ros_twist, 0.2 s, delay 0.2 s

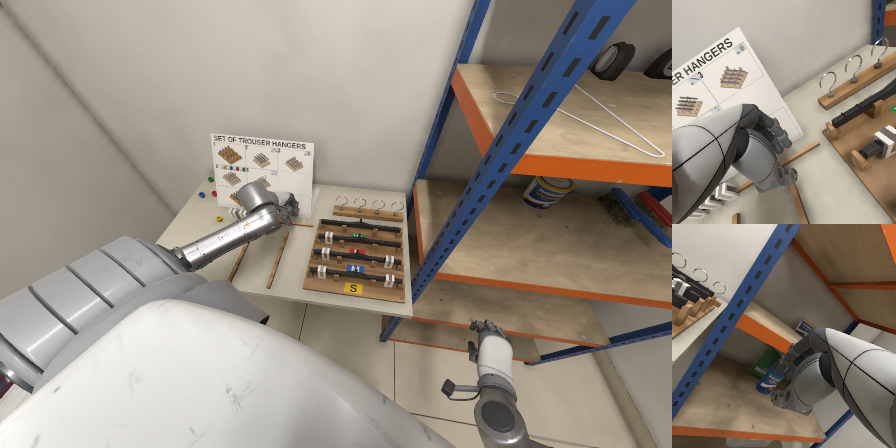R 447 -186 922, 49 5 -87, 87 7 49, 26, tips 15 30 134, 25 71 135, 6 72 136, -11 72 131. L 490 479 951, 5 -10 -99, -92 -40 -1, 31, tips 15 -27 134, 26 -75 135, 7 -75 136, -11 -43 71. Base. Head 33 51. Camera 117 43 1593, 53 34 -78, 55 -84 0

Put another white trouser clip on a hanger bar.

right_twist: {linear: {x: 0.000, y: 0.002, z: 0.000}, angular: {x: 0.00, y: 0.00, z: 0.00}}
right_gripper: {position: 0.026}
right_thumb: {thumb_x: 0.000, thumb_y: 0.000, thumb_z: 0.000}
right_index: {index_x: 0.000, index_y: 0.000, index_z: 0.000}
right_middle: {middle_x: 0.000, middle_y: 0.000, middle_z: 0.000}
right_ring: {ring_x: 0.000, ring_y: 0.000, ring_z: 0.000}
left_twist: {linear: {x: -0.044, y: 0.234, z: -0.022}, angular: {x: -0.14, y: -0.04, z: 0.02}}
left_gripper: {position: 0.032}
left_thumb: {thumb_x: 0.000, thumb_y: 0.000, thumb_z: 0.000}
left_index: {index_x: 0.000, index_y: 0.000, index_z: 0.000}
left_middle: {middle_x: 0.000, middle_y: 0.000, middle_z: 0.000}
left_ring: {ring_x: 0.000, ring_y: 0.000, ring_z: 0.000}
cmd_vel: {linear: {x: 0.000, y: 0.000}, angular: {z: 0.00}}
head: {pan: 0.00, tilt: 0.00}
